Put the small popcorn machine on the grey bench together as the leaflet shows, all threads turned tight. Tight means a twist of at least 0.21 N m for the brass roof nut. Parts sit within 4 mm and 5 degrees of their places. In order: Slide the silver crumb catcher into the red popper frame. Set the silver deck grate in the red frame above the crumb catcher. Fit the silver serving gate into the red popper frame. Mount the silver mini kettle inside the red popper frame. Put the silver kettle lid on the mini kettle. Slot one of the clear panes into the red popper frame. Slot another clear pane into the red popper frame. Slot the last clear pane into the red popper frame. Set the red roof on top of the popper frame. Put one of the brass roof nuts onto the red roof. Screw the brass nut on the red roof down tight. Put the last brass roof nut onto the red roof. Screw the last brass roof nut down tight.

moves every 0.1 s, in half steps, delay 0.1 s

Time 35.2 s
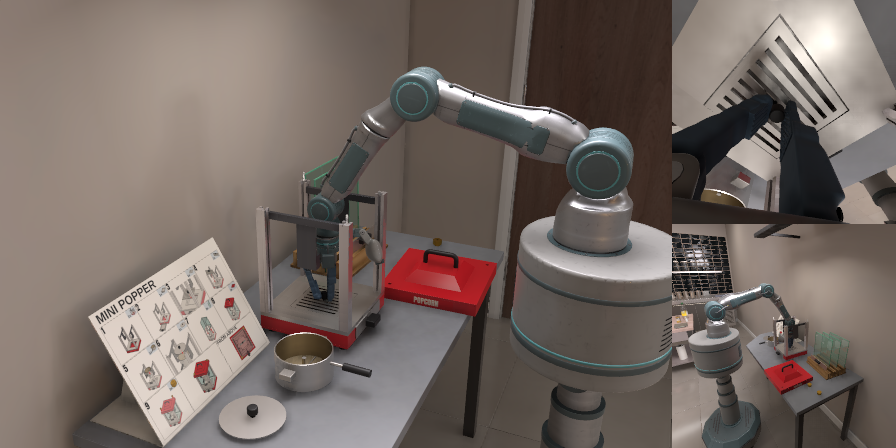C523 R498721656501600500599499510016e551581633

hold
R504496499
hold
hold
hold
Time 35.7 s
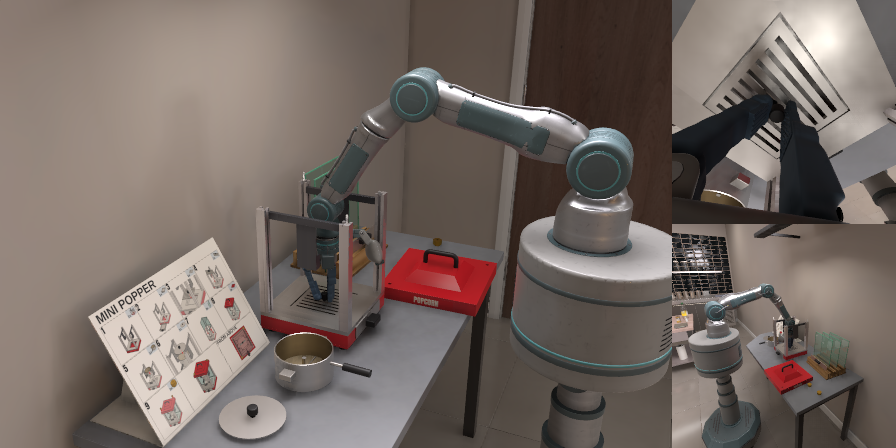C523 R498722656501600500599499510016e551581633

hold
hold
R502496501500500500511
hold
hold
hold
hold
R502498499
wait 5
R506486500498500501500
R508472500
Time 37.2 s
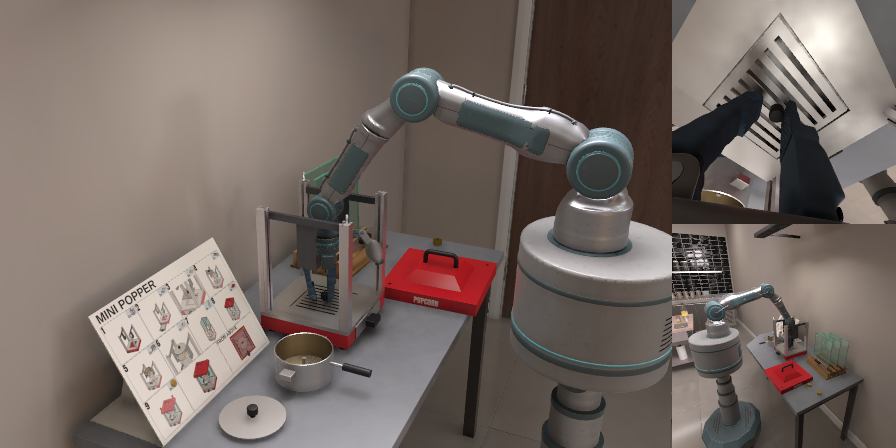C523 R498722656501600500599499510027e551581633

R506452500
R505436494
R505426488
R513426481
R532438474
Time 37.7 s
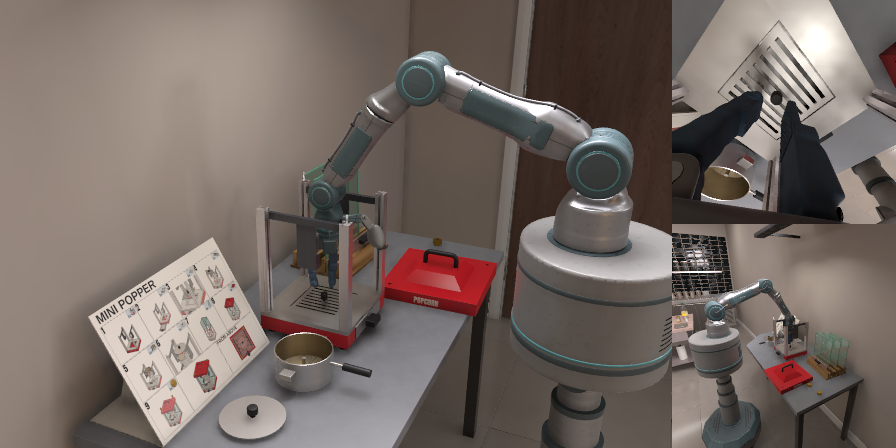C523 R499709655501600500599500510027e554571631

R553452467
R574468463
R588480459
R594486457
R592486458
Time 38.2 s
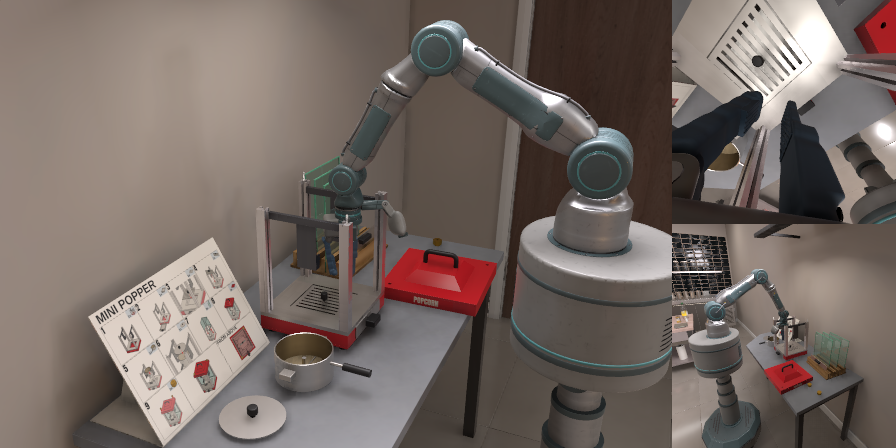C523 R514699646500600500600500510027e561554627

R590486458
R590486460
R587488470
R583490483499504498507
R583492513499510498500
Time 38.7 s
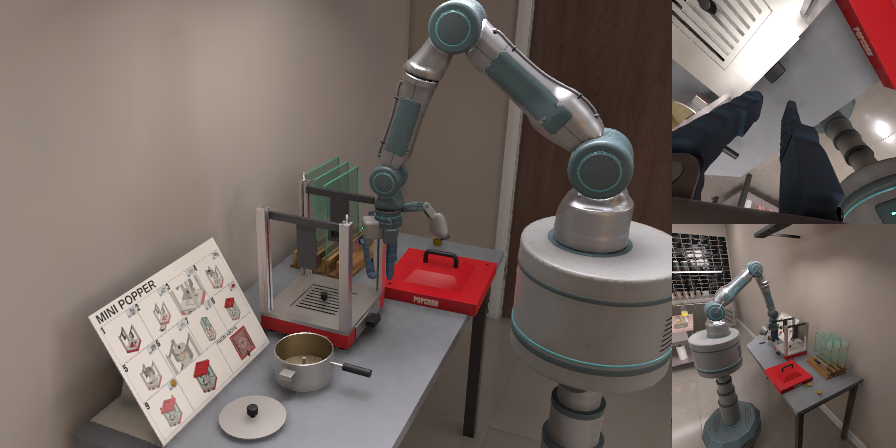C523 R537696636500600500600500510027e569542623

R586492543500514500500
R583494575500518500500
R576496598499522498500
R555496613499526498500
R538496620500526500500
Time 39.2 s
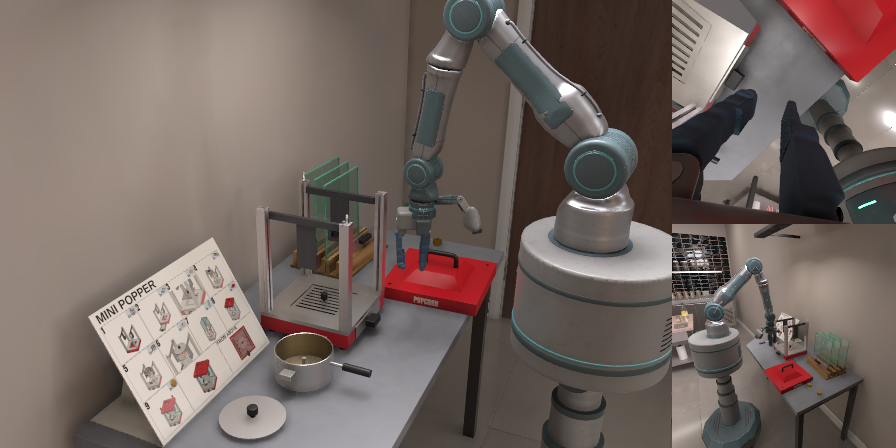C523 R558694649500600499600500496034e579539635

R515494621502526499500
R494494619502526499500
R471494619502524499500
R457492620502524499500
R449494616502522499500
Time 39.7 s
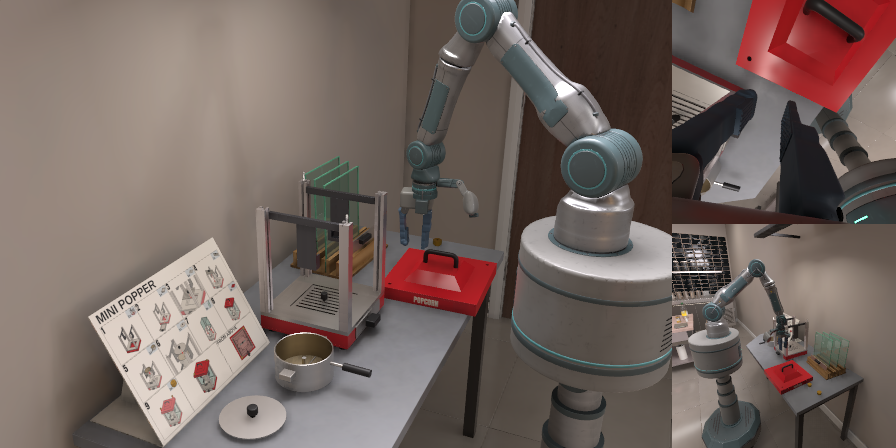C523 R560694681500600499596500473034e588543651

R444498613502520499500
R439502610502516501500
R437506609502514501500
R434512606502510501500
R431516602502508501500
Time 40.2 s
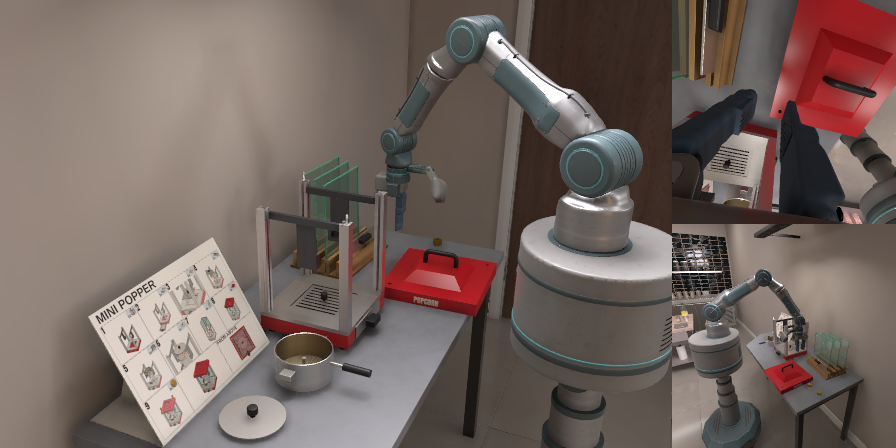C523 R545694711500600498590499457034e585558663

R435522591502506501500
R444526577502506501500
R457528559
R468528541
R482526522
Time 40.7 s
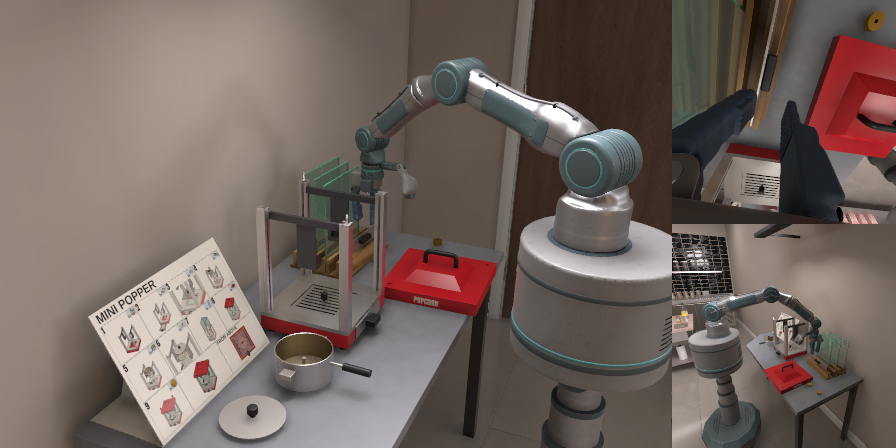C523 R530700734501600498588499452035e580584671

R490522509502502501500
R496512501
hold
R501496498
hold
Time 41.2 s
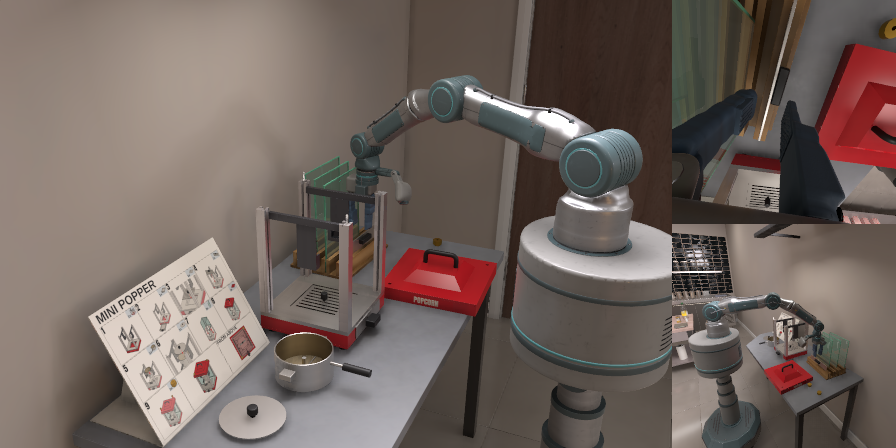C523 R527705737500600499587499451034e578593673

hold
hold
R500496494
hold
hold
hold
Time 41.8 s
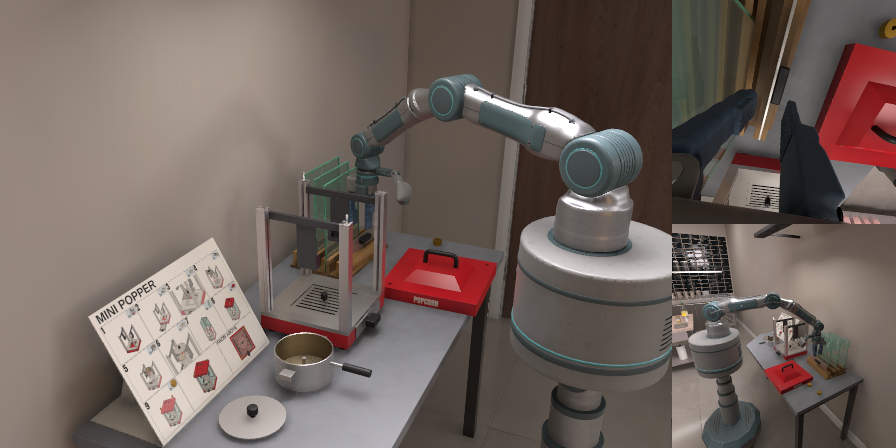C523 R527705737500600499587500451034e578592673

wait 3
R501510496
R501524496502498501500
R501540496
R501548498
R501548498
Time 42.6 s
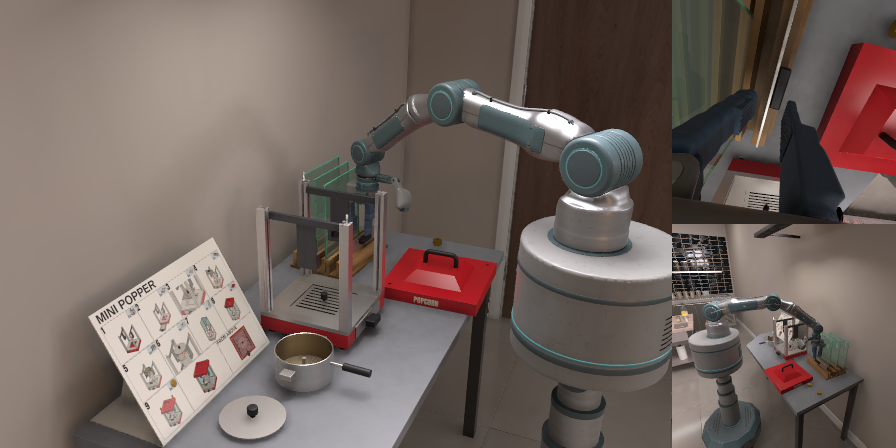C523 R527712737499600500588501452034e578595673

R498536499
R494518500
R492506502
hold
hold
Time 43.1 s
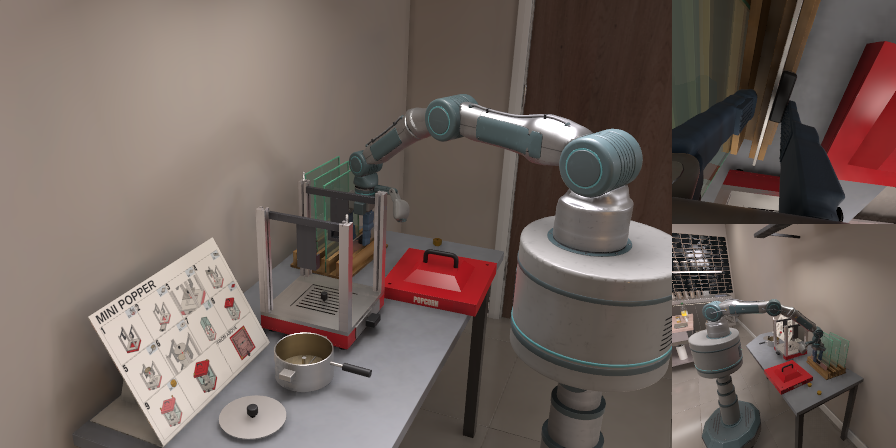C523 R526719738500600500588500452034e577604673

hold
R501496498500500500466
hold
hold
hold
hold
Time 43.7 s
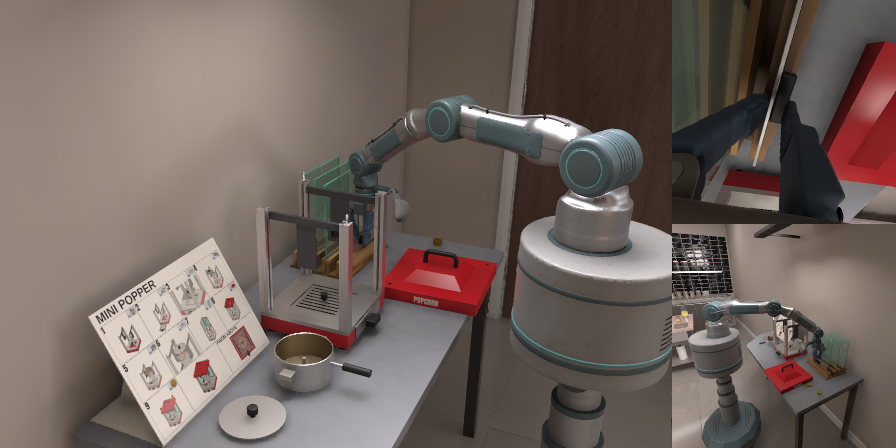C523 R526719738500600500587500452019e577605673

R499496496
R499488496
R499474498
R501454498
R501438498
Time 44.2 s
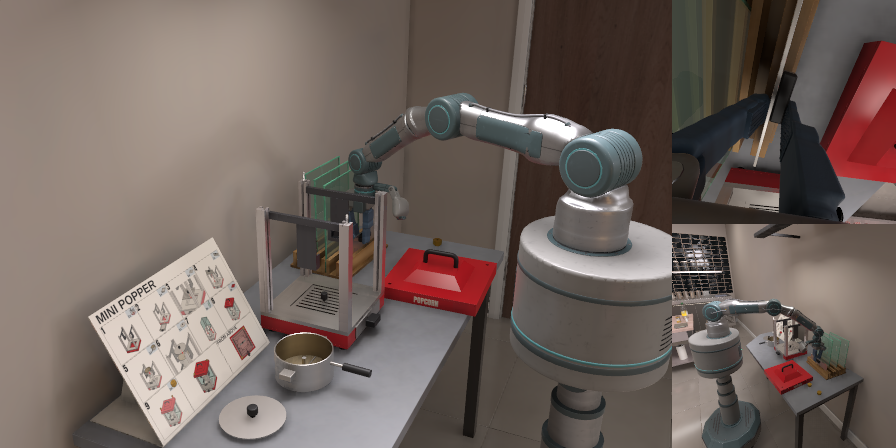C523 R526716738500600500587500451019e577604673

R501438498
R501452498
R501470498
hold
hold
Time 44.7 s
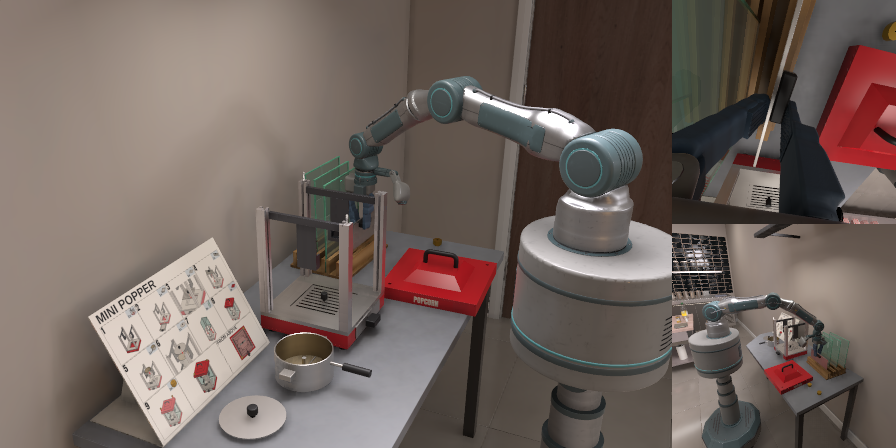C523 R526705738500600500588500452019e578593673

hold
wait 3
R503484495
R504472493502500499500
R505464490
R508466485
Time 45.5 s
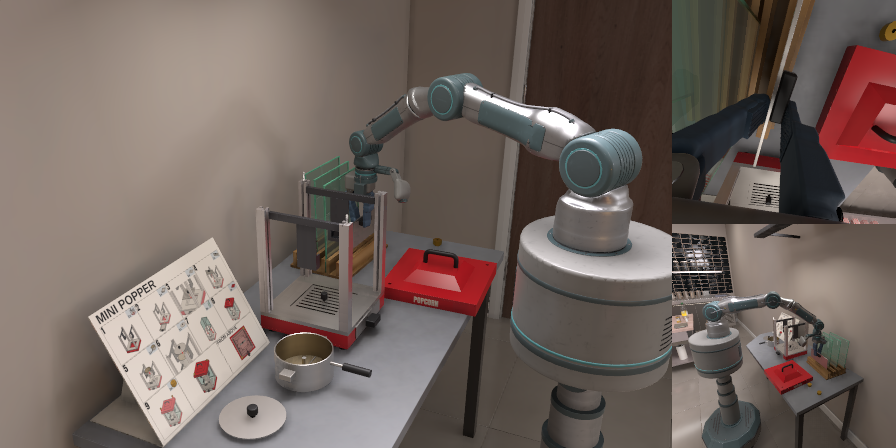C523 R526703738500600500588501452019e578590672

R513460479
R517450472
R524434461
R531420451
R538408440502498499500
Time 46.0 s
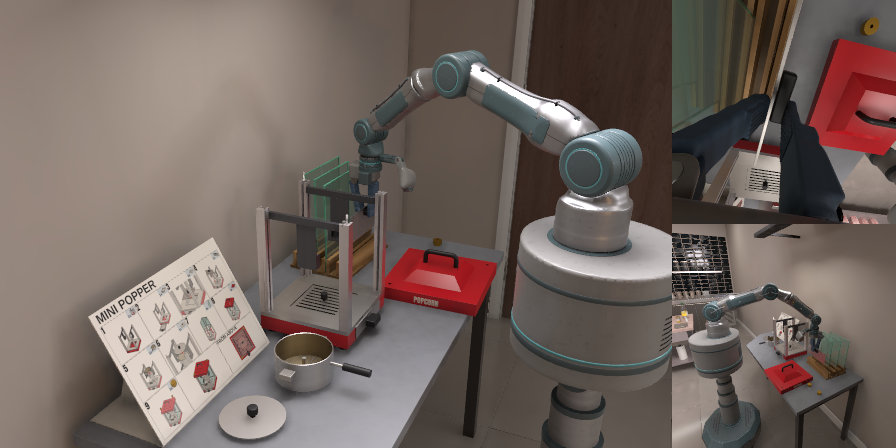C523 R530692732500600501588501452019e580575669

R541402433
R539400430499500498500
R537400428499502496500
R531398428499504498500
R522396427499506498500
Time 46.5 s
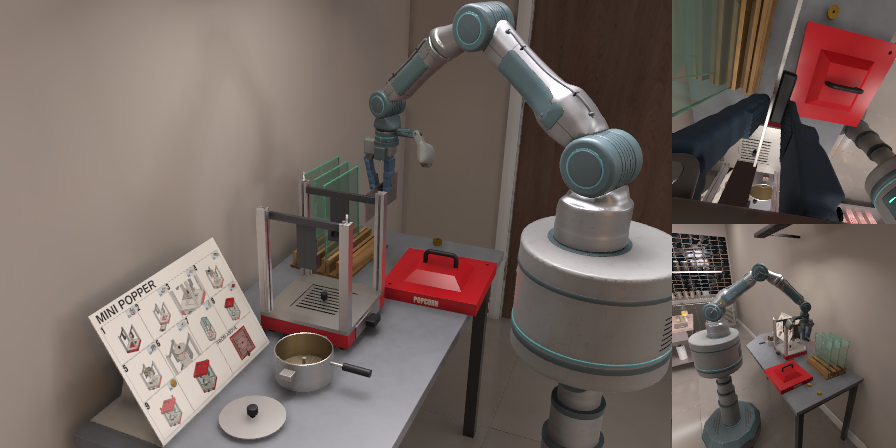C523 R540667715500600502588501452019e589546655

R511394426499510498500
R498396425499514498500
R486402425499514498500
R476408421499514498500
R470420413502510499500
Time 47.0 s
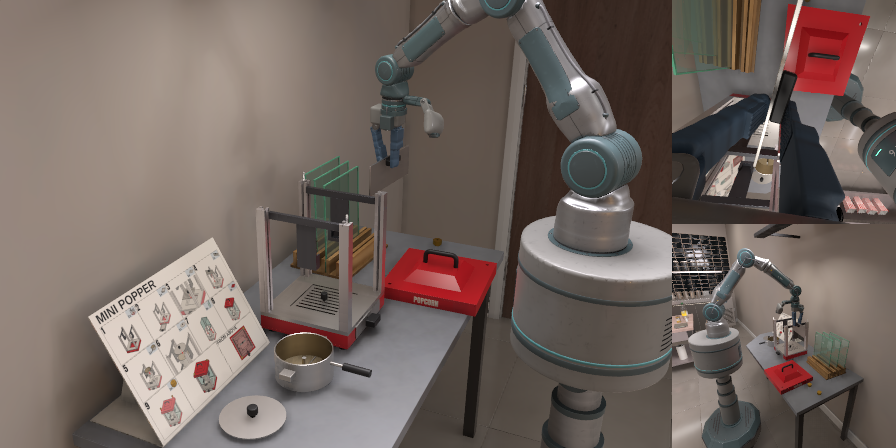C523 R541641696501600503582501443019e598527637

R469434403
R468448393499496498500
R466460387499490498500
R465476383500486500500
R466488381500482500500
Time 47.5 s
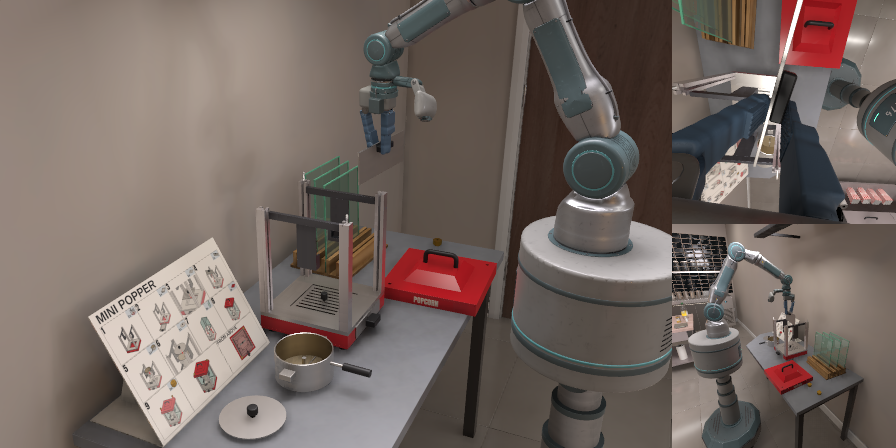C523 R533626671502600504582501442019e602518620

R467498385500480500500
R470510392499482498500
R477524415498486501500
R484534440498488501500
R491532469
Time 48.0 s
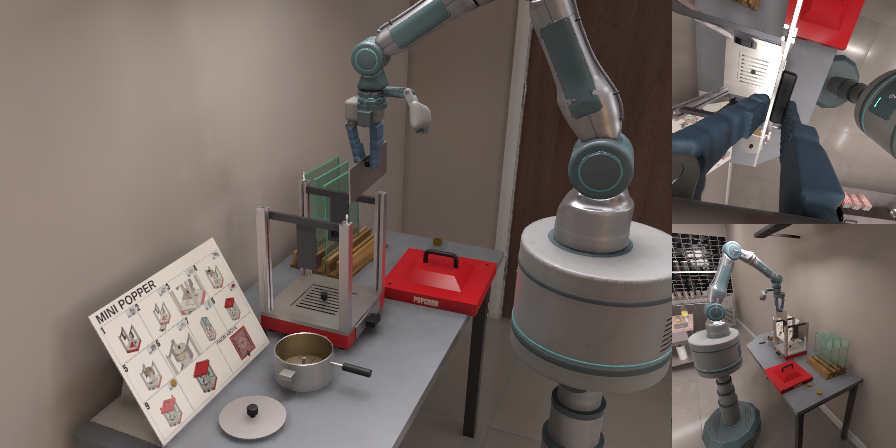C523 R524627642502600505589500455019e600516609

R498524486
R501512498
hold
hold
hold
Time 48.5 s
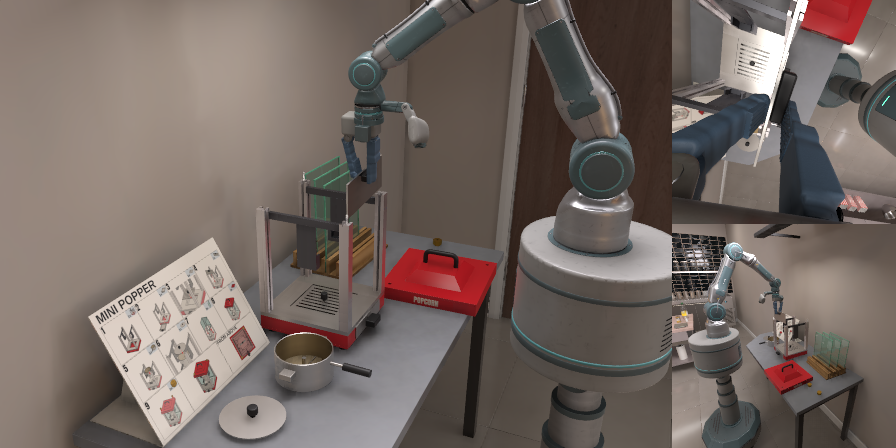C523 R523633638502600505591500458019e597517609

hold
hold
R505498503
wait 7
R502500499
R502504499
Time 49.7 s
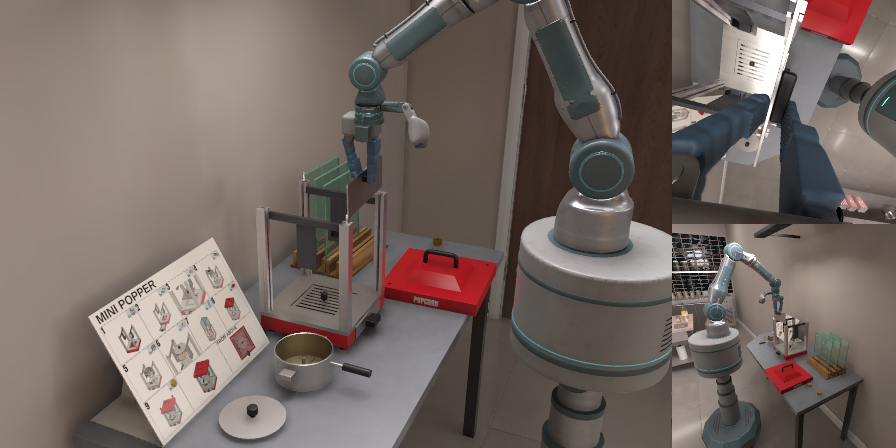C523 R523634638502600505591500458019e597517609

R502506499
R502504499
R502504499
R502502499
R504502499
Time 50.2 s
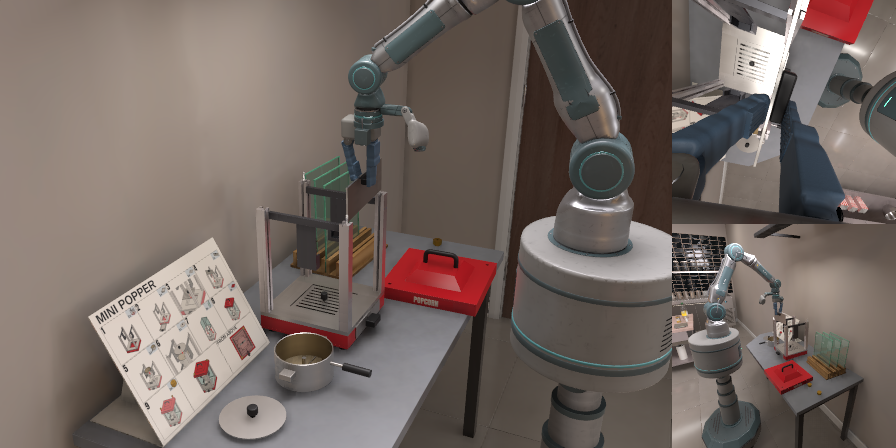C523 R523636638502600505591500458019e596518609

R503502497
R503502497
R501502498
R502504499
R502506499
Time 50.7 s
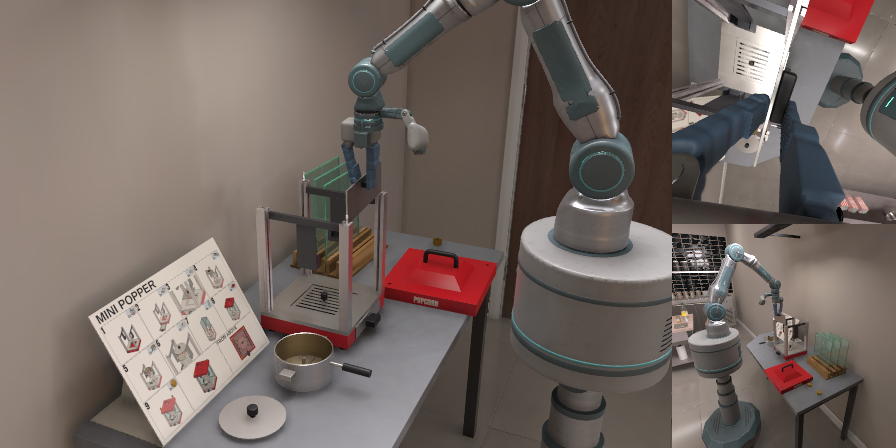C523 R523637638502600505591500458019e595518609

R504506501
R504504501
hold
R502496499
hold
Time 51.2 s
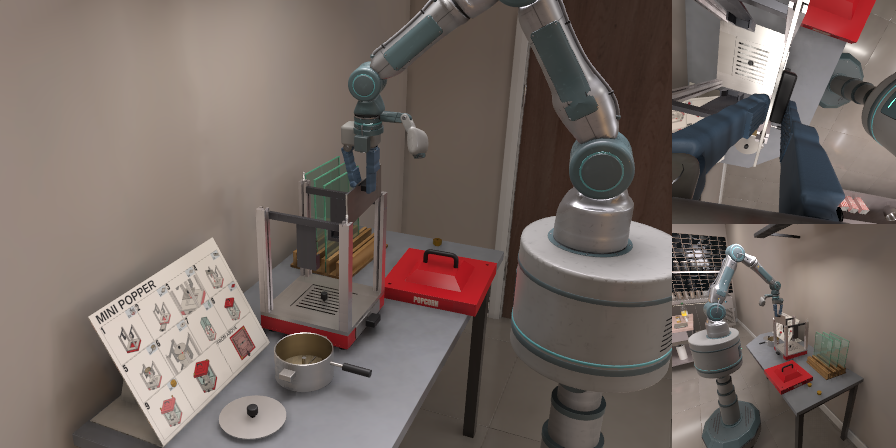C523 R523639638502600505591500458019e594519610

hold
R505510503497500503500
R505526503495500504500
R506536505494500502500
R503542503496500501500
R502556501
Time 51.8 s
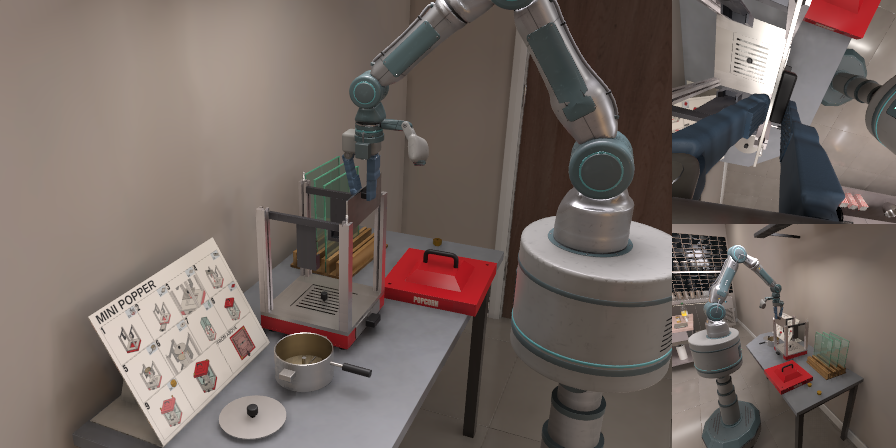C523 R523645638501600501591500458019e592520611

R504568501
R504580501
R504586501
R504588499
R504588499
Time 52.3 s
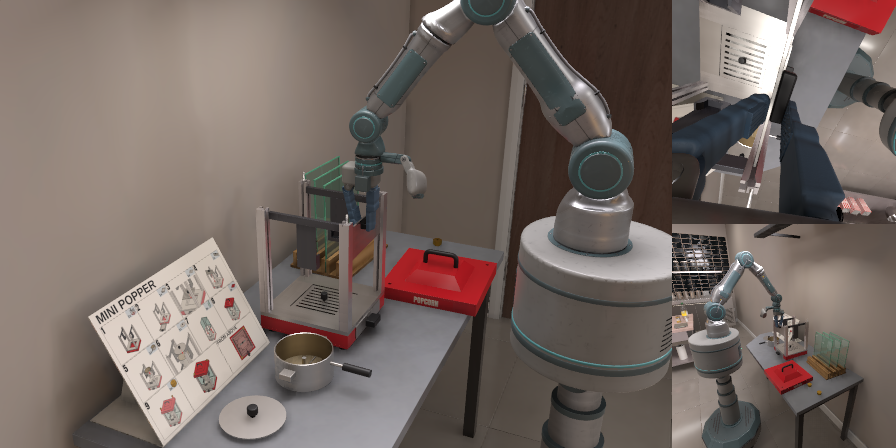C523 R523666639500600501591500458019e582528616

R502588499
R502588499
R502588499
R504584501
R504572501
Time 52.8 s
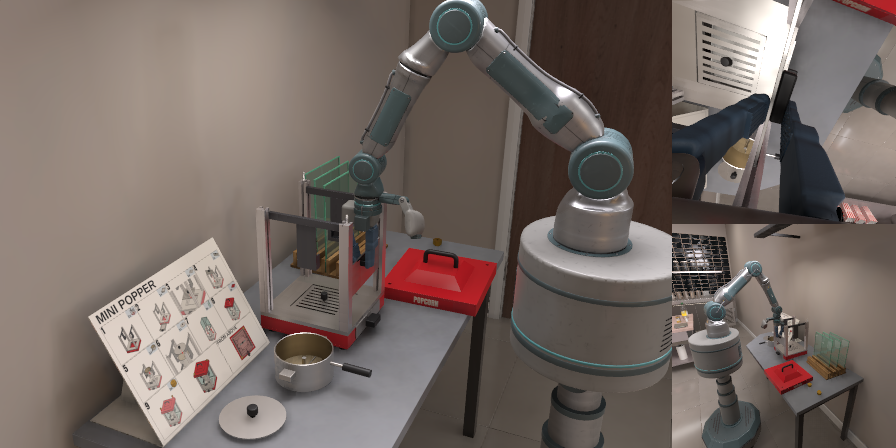C523 R523691638501600501591500458019e568542621

R502556501499500502500
R502540499
R502528499
R502520499
R502516501
